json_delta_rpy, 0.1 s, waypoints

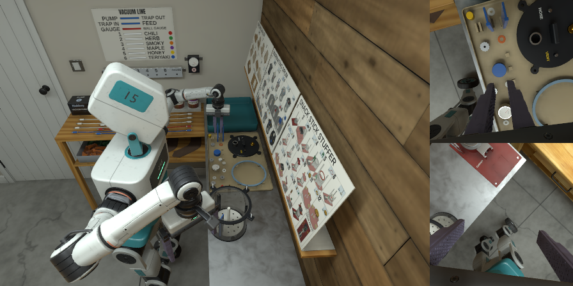R 359 -338 1294, 0 0 -100, -72 -70 0, 128. L 317 497 1042, 1 -1 -100, 100 9 0, 22. Base. Camera 481 -702 1997, -11 75 -66, 99 15 -1

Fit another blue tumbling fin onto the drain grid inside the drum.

{"right": {"position": {"x": 0.4, "y": 0.3, "z": 0.3}, "rotation": {"roll": 0.3, "pitch": 0.1, "yaw": 0.3}}, "left": {"position": {"x": -12.3, "y": 77.1, "z": -7.7}, "rotation": {"roll": 0.7, "pitch": 0.3, "yaw": 1.4}}}
